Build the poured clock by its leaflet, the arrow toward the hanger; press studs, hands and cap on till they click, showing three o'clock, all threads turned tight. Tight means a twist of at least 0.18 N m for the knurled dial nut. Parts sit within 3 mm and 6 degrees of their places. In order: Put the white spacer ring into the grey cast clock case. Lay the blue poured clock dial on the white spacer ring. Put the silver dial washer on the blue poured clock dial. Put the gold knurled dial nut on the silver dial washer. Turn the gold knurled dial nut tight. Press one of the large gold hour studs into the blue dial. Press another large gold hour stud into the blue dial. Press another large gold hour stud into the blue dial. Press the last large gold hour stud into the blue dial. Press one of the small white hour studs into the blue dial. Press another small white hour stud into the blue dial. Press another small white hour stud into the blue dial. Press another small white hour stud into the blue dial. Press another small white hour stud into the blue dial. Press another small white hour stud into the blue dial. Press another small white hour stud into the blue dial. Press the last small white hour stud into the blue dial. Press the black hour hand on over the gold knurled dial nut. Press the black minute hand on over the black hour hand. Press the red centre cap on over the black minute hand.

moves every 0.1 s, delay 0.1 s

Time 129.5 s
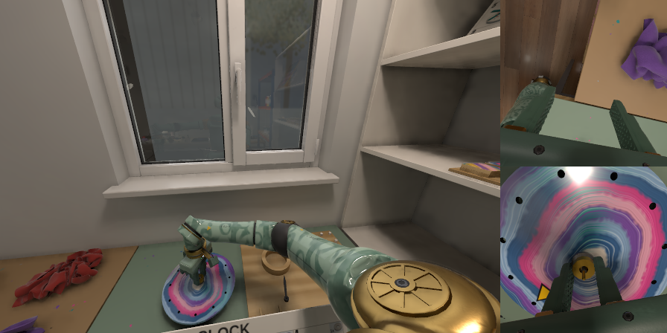C520 R455646356500600500461500408027e526585340 L353601256500600500483500599070e383554190

R501499500500500500500
hold
hold
hold
R501499500500500500500
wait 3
R501499500500495500510
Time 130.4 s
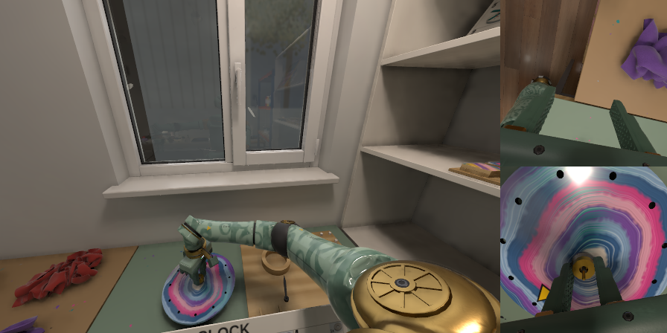C520 R455646356500600500461500408027e526585340 L353601256500600500483500599070e383554190

R501500499500474500500
R501501499499451500500
R500500499499441500500
R500499500500440500500
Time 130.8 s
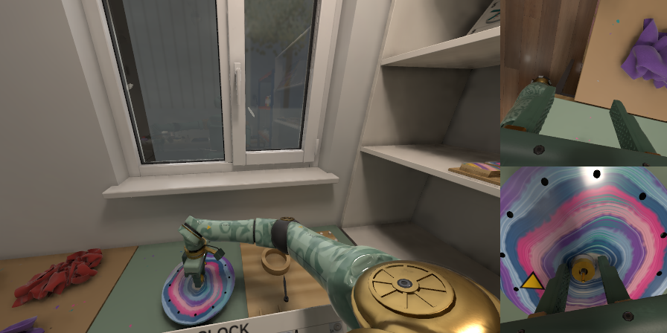C520 R455647356500600499508499400037e526584341 L353601256500600500483500599070e382554190

R500499499500440500500
R500499499500439500500
R500499500500440500500
R500499500500440500500
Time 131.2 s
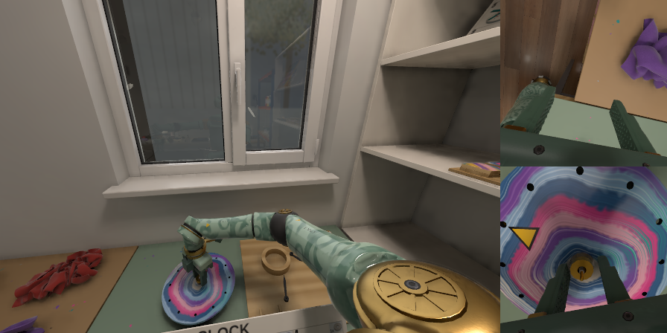C520 R455647355501600500588499453037e525577344 L353601256500600500483500599070e382554190

R501499500500440500500
R501499500499440500500
R500499500499440500500
R500500499500440500500
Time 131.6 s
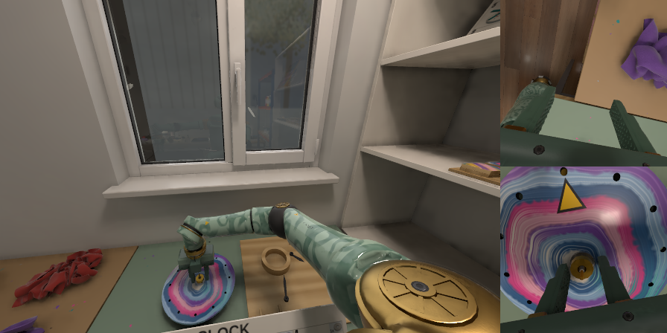C520 R455647355501600499592499539037e524573345 L353601256500600500483500599070e382554190

R500499499500440501500
R500499500500439501500
R500499500500440500500
R500499500500440500500
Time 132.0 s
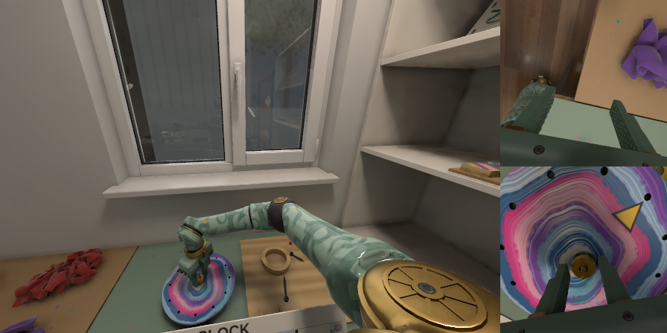C520 R455647355501600500527500596037e523569346 L353601256500600500483500599070e382554190

R500499500500440500500
R501499500500440500500
R500499500500440500500
R500500500500440500500
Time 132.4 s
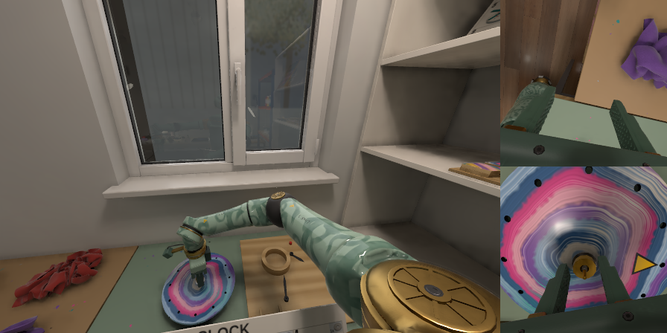C520 R455647355501600501451500587037e523567346 L353601256500600500483500599070e382554190

R500499500500440500500
R500499500500440500500
R500499500500440500500
R501500499500447499480
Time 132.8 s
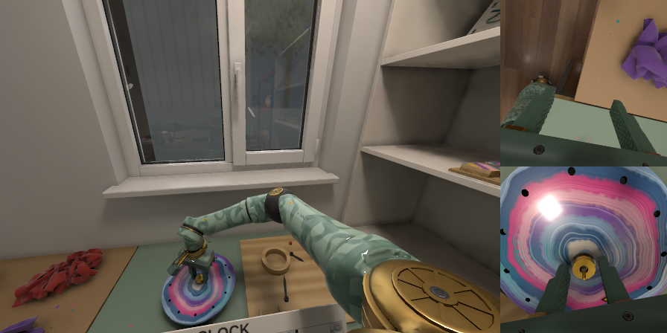C520 R455647356500600501401500517037e522564347 L353601256500600500483500599070e382554190

R500499500500489499500
R500499500500534500500
R501499500500556500500
R501499500500560500500
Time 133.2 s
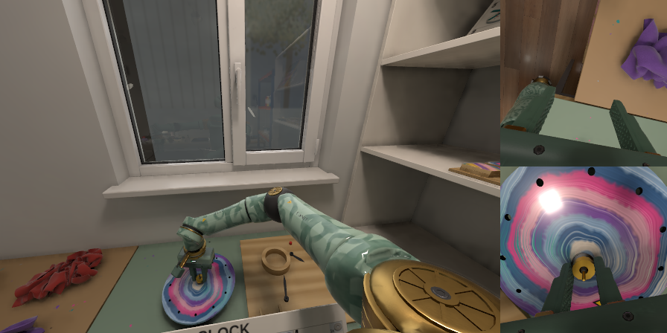C520 R455647355501600501402500519027e521563347 L353601256500600500483500599070e383554190

R501499500500561500500
R501499500500561500500
R501500499500561500500
R502500499500560500500
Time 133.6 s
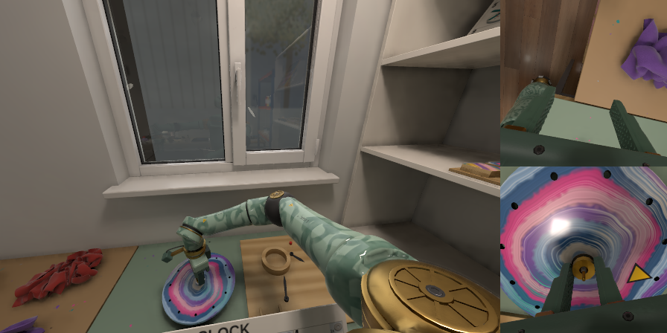C520 R455647356501600500464500593027e522567346 L353601256500600500483500599070e383554190

R502500499500560500500
R502500499500560500500
R502500499500561500500
R502500499500561499500
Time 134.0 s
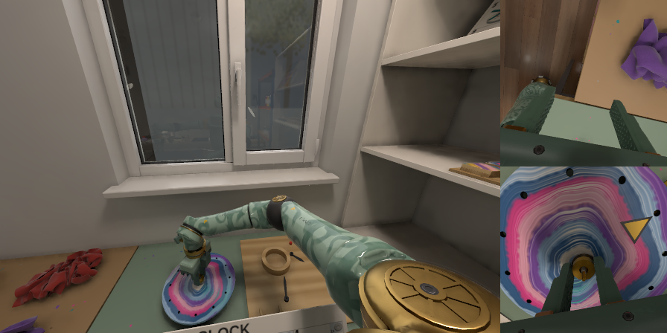C520 R455647356501600500540500591027e523569346 L353601256500600500483500599070e383554190

R502500498500560499500
R502500498500560500500
R502500498500560500500
R502500498500560499500e503513496
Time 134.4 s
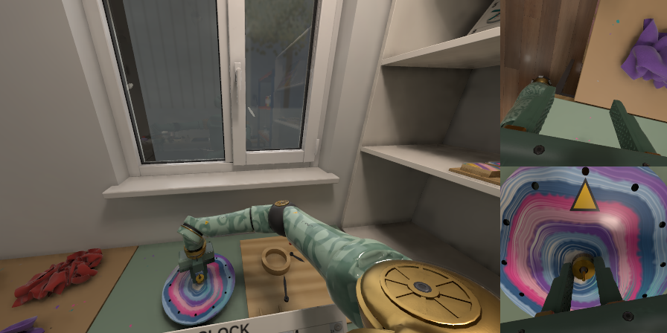C520 R455647356500600500599500515027e525574345 L353601256500600500483500599070e383554190

R502500498499560499500
R501500498499560500500
R501500498500560500500
R501500498500561500500
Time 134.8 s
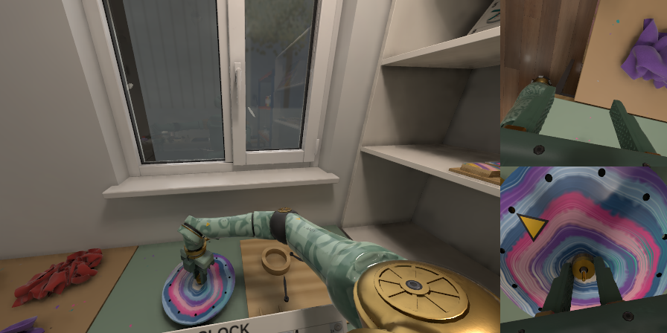C520 R455647356500600500581500441027e525578343 L353601256500600500483500599070e383554190

R501500498500561500500
R501500498500560500500
R501500498500560500500
R501500498500556500500
